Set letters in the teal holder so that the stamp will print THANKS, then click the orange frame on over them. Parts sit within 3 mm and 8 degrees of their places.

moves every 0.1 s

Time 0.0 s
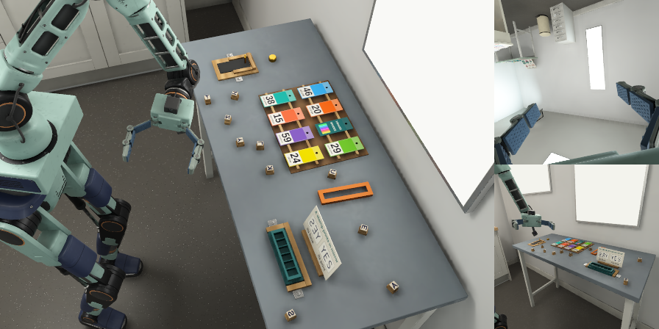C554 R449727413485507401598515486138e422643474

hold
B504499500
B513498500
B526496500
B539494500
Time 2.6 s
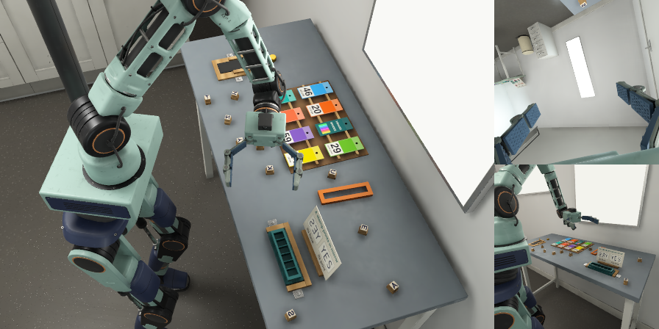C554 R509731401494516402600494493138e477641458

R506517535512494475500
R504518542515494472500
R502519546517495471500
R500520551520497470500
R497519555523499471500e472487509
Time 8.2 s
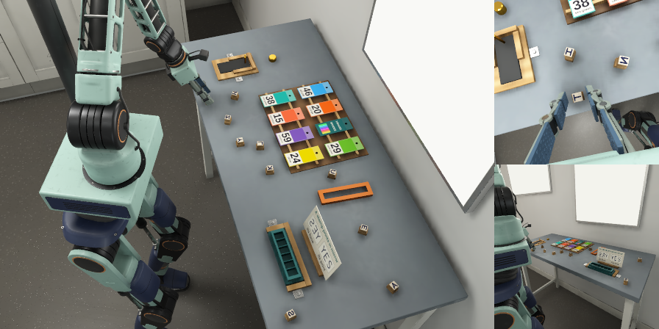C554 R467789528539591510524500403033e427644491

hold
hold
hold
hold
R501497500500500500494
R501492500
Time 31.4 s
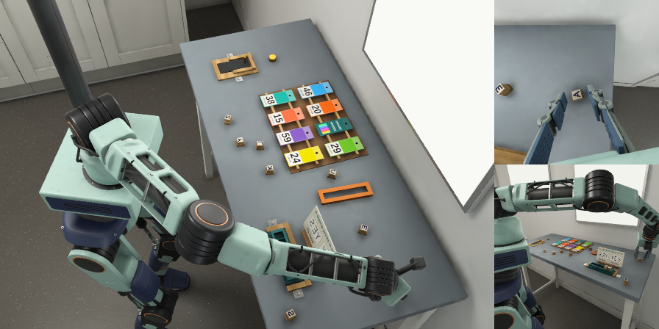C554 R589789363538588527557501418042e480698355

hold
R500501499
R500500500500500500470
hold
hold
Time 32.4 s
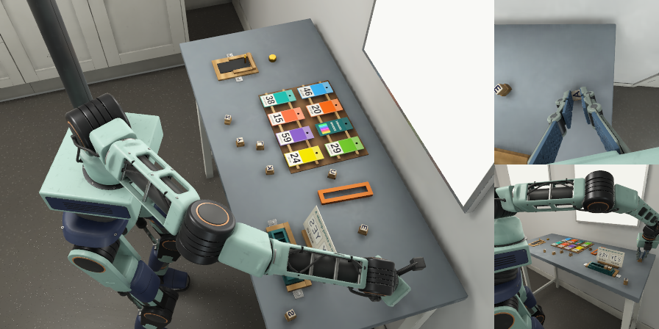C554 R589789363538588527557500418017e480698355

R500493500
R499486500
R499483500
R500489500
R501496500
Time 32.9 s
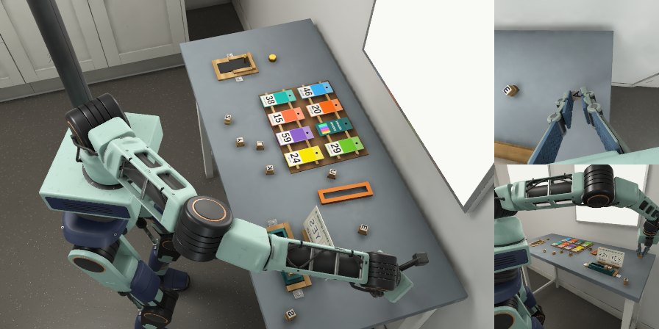C554 R589783363538588527557501418017e480694355

hold
hold
R499491500500501500500e495496497
R499481500500503500500
R497473500499509500500
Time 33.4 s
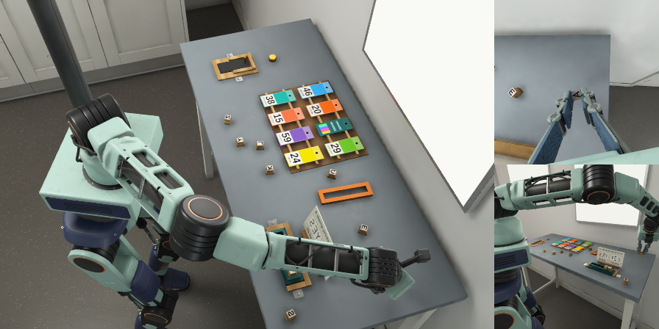C554 R589778363540588526554500416017e478692354

R494470502500515500500
R488470504500520501500
R482470506500523501500
R475476508500525501500
R469481510500526501500
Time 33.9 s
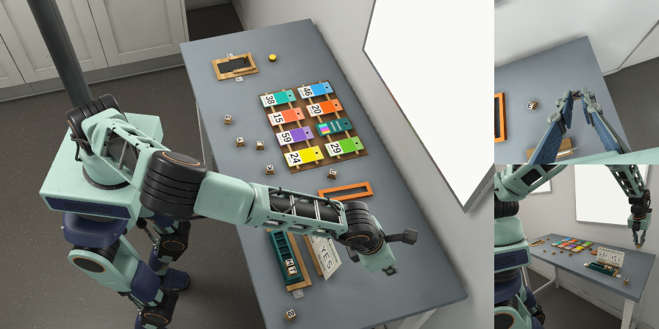C554 R579762367547588507515500401017e470663358

R466487512500526501500
R465490512500526501500
R465493512500526501500e500453559
R464495512500527501500e502461566
R464498512500527501500e503470569
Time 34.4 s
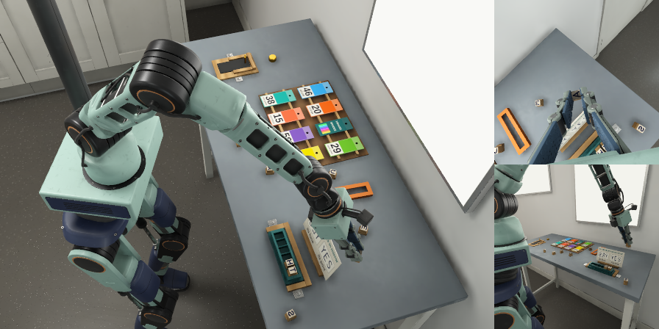C554 R560758374545588485467500406017e469634388

R464499513499527501500e502478566
R463501512499527501500e501485562
R464503512500526501500
R463506512500527501500
R464508511499527501500
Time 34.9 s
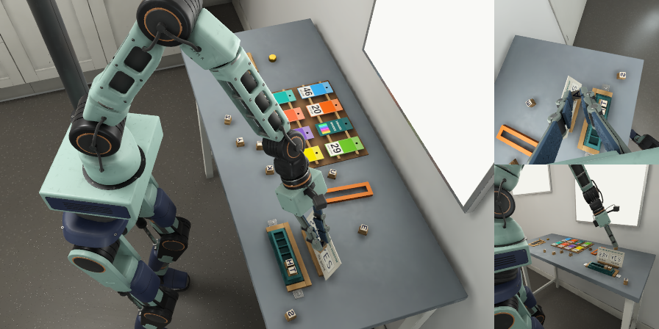C554 R541759382532588466426501432017e469626419

R466512511499526501500
R467516511499526501500
R473520509499523500500
R480523507500519500500
R487526504500513501500
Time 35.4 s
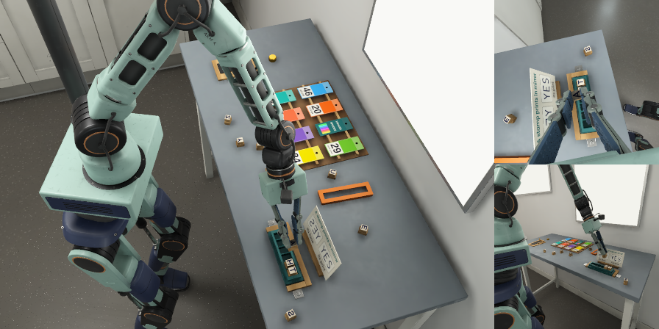C554 R526769387515588455405500468017e474630434

R492528502500508501500
R497524502500504500500
R500516501
R500508500
hold
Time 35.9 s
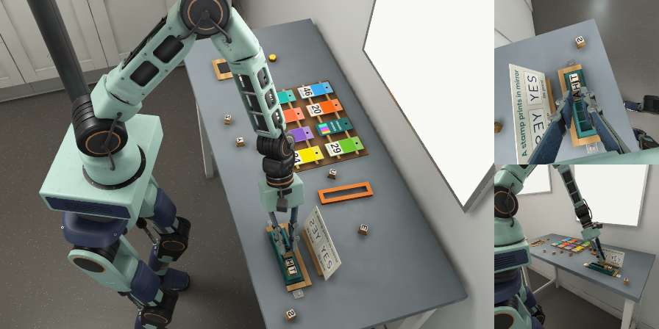C554 R525778388512588454404500473017e482638440

hold
hold
R500503501
R500507501500500499500
R500509500
R500508500
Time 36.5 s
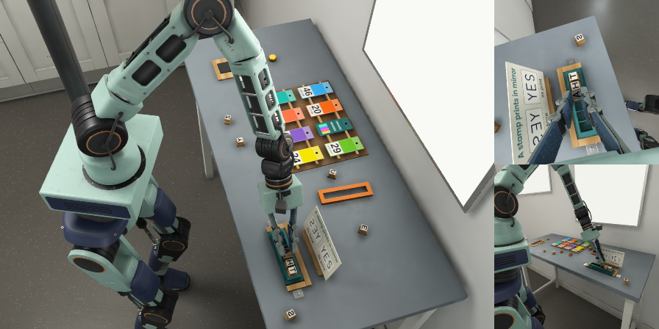C554 R525781388513588454404501473017e483641443

R501508500
R501508500
R500507500
R500506501
R500505500
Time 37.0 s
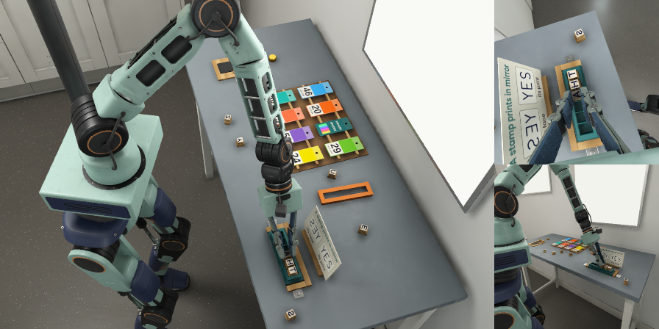C554 R525785388513588454404501473017e486644445

R500503500
hold
hold
R500500500500500500510
R500500500500500500508
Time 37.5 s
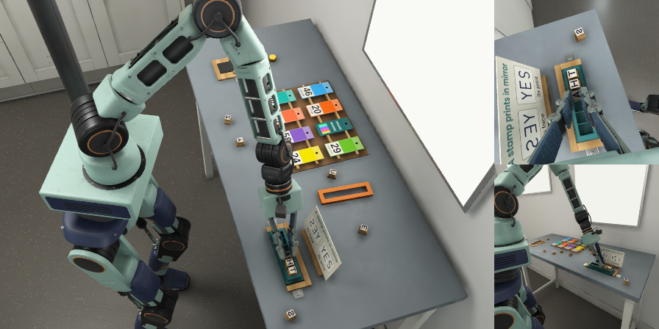C554 R525786388513588454404501473019e486645446

hold
hold
R500499500
R499491500
R499482502500500500517
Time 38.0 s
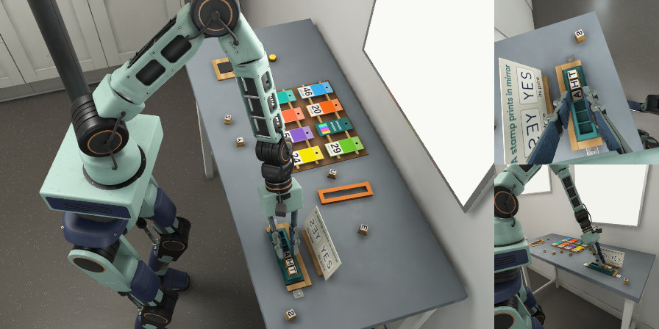C554 R525783388513588454404501473025e485644445

R496478514500498500500e481478490
R494480529500496500500e477478498
R496485542501492501500e478484510
R500491551501489501500e481489515
R503496554501487501500
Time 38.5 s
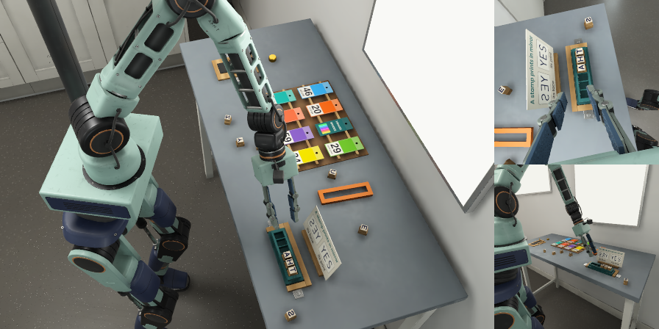C554 R524775408519588457408501460042e474634447

R506498555501486501500
R506498555501486501500
R504499555501487501500
R500500555501487501500
R495500554502486501500
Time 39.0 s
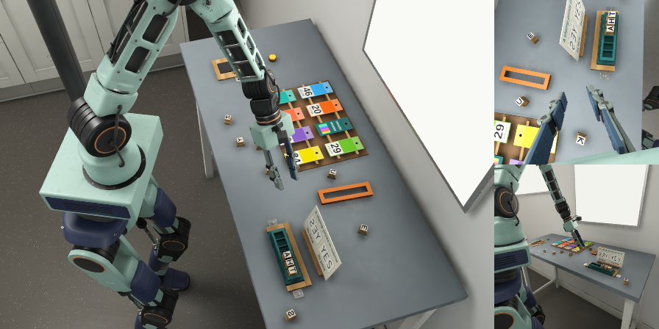C554 R526774439528589465422500438042e468633455

R489500555502486501500
R485500553501486501500e487498512
R480500551501486501500e487498511
R476500549501486501500
R470501546501487501500
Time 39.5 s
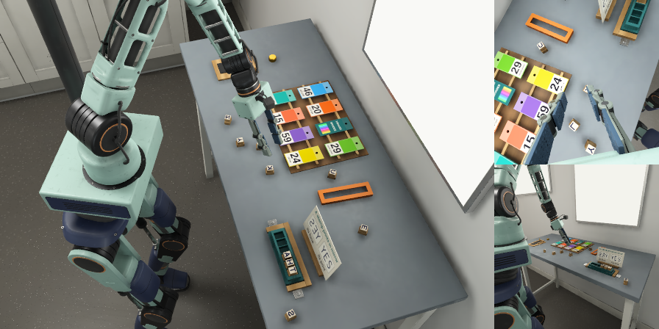C554 R518774465534590474439500421042e460632463

R467502543501487501500
R464502540501486502500
R461502539501486502500
R460503537501487501500
R460504536501487501500
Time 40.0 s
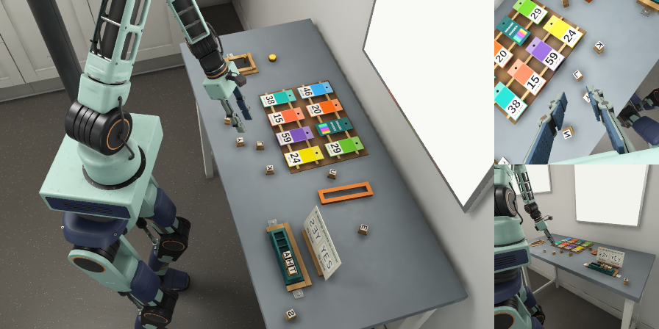C554 R496775490538591485463500407042e449631470

R465506535500488502500
R470508535500490502500
R478511531501494501500
R486513524501497500500
R493515513
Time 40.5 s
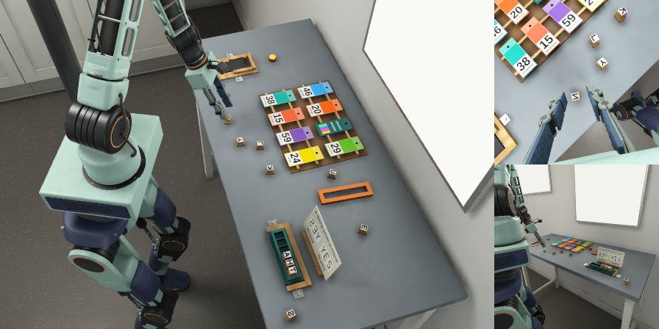C554 R483781506538592490475500403042e443635479

R498514505
R500508501
R501502500
hold
hold
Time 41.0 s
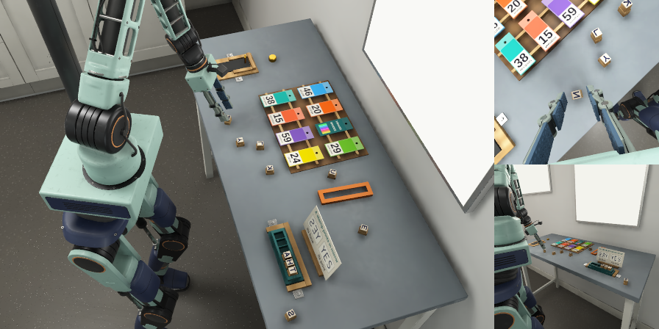C554 R483784507538592490475500403042e443638482

R500507501
R500513502e505510508
R500514502e505510508
R501511501500501501500e501508507
R500506500e499504504
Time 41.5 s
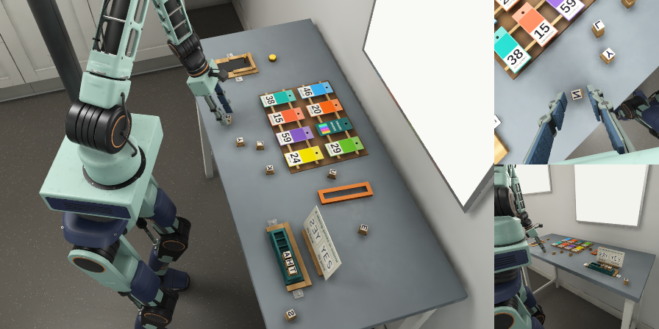C554 R484789507537592490475500403042e444642486

R500501500500500500500e500501501
hold
R500500500500500500470
hold
hold
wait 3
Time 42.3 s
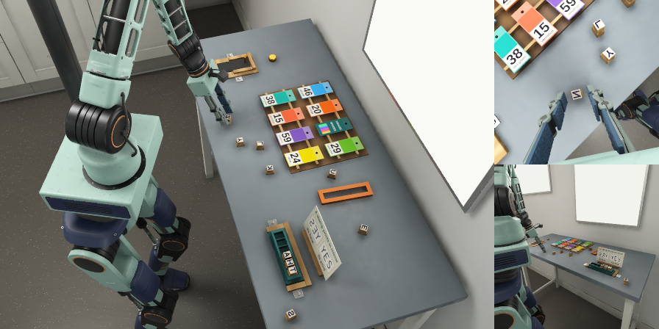C554 R483790507537592490475500403040e444643486

hold
hold
hold
hold
R500499500500500500494
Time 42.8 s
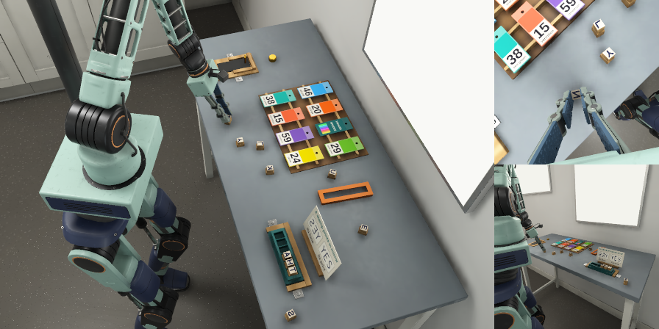C554 R483789507537592490475500403017e444643486

R500496500
R500493500
R500487500
R500484500
R500488500
